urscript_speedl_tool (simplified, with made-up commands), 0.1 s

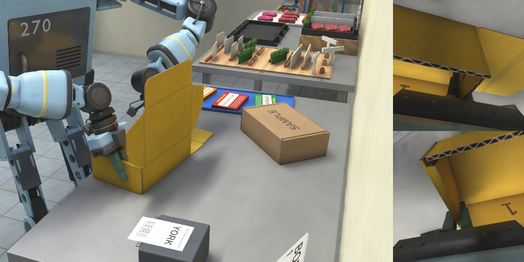R -170 612 1000, 36 91 -21, 50 0 87, 9. L -63 641 1215, 36 91 -20, 49 0 87, 3. Base. Camera 659, 1 44 90, 100 -2 0

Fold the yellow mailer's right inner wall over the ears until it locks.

right: speedl(in_tool([0.030, 0.010, 0.019, 0.00, 0.00, 0.00]), a=5)
right: rq_move(240)
left: speedl(in_tool([0.000, 0.000, 0.000, 0.00, 0.00, 0.00]), a=5)
left: rq_move(245)
set_base([0.000, 0.000, 0.00])
